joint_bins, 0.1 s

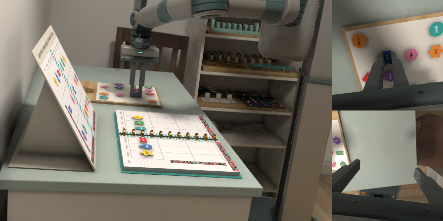R joints 100 16 -87 87 -80 96 -108, 625 -17 231, 0 0 -100, 0 -100 0, 128. L joints 97 56 -114 110 87 -71 -24, 554 340 23, 0 0 -100, 98 22 0, 17. Torso joints 677. Base. Camera 300 2033 478, 8 -96 -28, -99 -12 11

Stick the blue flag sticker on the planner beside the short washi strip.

128 128 128 128 128 128 128 255 130 129 129 129 129 126 128 23 128 128 128 128
